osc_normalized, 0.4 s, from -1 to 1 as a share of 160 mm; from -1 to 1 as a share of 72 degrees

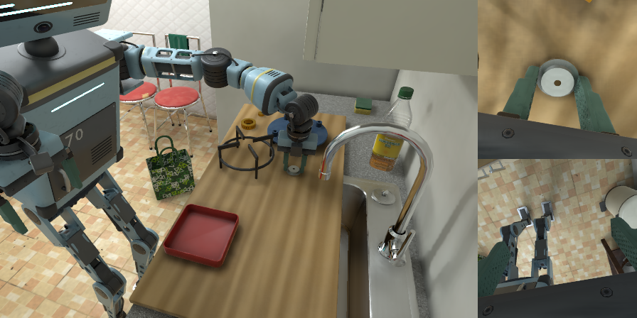R 334 -274 265, 0 0 -100, 0 -100 0, 110. L 655 264 46, -1 1 -100, 98 21 -1, 40. Base. Camera 819 -488 669, -34 71 -62, 91 41 -2

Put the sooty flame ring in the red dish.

[0.000, 0.000, 0.000, 0.000, 0.000, 0.000, -1.00, 0.004, 0.002, -0.002, 0.000, 0.000, 0.000, 0.13, 0.000, 0.000, 0.000]
